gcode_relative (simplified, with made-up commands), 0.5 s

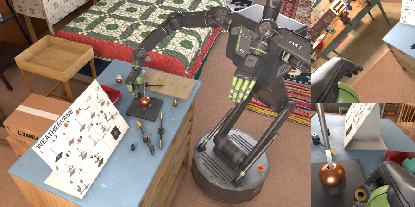R 499 -350 42, -4 48 -88, 99 11 1, 10, tips 15 27 124, 16 59 125, 7 44 70, -10 40 62, -21 40 56. L 383 178 390, 0 0 -100, -95 -31 0, 96, tips 15 12 123, 21 -106 124, 4 -106 125, -13 -107 122, -28 -104 102. Base. Camera 1077 639 1059, -42 -59 -69, -81 58 -1

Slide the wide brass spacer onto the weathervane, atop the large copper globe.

T1 G91 G1 X1.8 Y17.3 Z99.8 A0.8 B0.3 C-4.6 S0.0
T1 M100 (thumb) 0.0 -5.7 1.9
T1 M100 (index) -1.2 5.5 2.7
T1 M100 (middle) 0.1 0.2 -3.8
T1 M100 (ring) 0.1 0.5 -2.2
T1 M100 (little) -0.8 1.0 -2.1
